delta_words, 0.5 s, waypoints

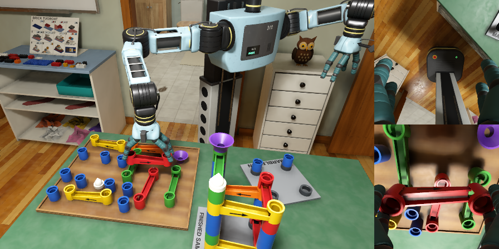R -123 546 641, -1 100 0, 100 1 -5, 112, tips 19 -73 126, 19 74 126, -19 74 126, -19 -74 126. L 560 356 885, 0 100 0, -84 0 -54, 112, tips 19 66 131, 19 -66 131, -19 -66 131, -19 66 131. Base. Camera 661, 0 55 83, 100 -1 0

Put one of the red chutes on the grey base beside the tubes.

R right 141 down 1 near 22 ccw 5 tipright 1t500504502i500491504m500491504r500510504 L right 0 tipaway 0 B500500500
